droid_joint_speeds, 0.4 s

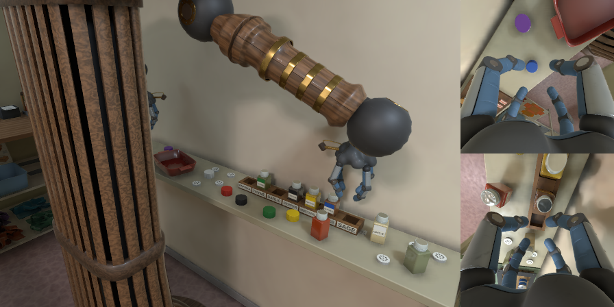R joints 91 65 -108 110 60 -83 58, 501 -501 1002, 0 0 -100, 84 -54 0, 56, tips 0 -38 179, 37 0 179, 0 37 178, -37 0 179. L joints -75 -55 81 115 54 -97 100, 441 559 1035, 1 0 -100, 0 -100 0, 75, tips 0 47 179, 47 0 179, 0 -47 179, -47 0 179. Torso joints 575. Base. Camera -485 -783 1531, 71 59 -39, 64 -77 1

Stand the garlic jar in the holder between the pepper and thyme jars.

[0.13, 0.13, 0.07, -0.34, 0.19, 0.15, -0.49, 0.69, 0.000, 0.000, 0.000, 0.000, 0.000, 0.000, 0.000, 0.000, 0.000, 0.000, 0.000, 0.000, 0.00, 0.00, 0.00, 0.00, 0.00, 0.00, 0.00, 0.62, 0.000, 0.000, 0.000, 0.000, 0.000, 0.000, 0.000, 0.000, 0.000, 0.000, 0.000, 0.000, -0.003, 0.000, 0.000, 0.000]
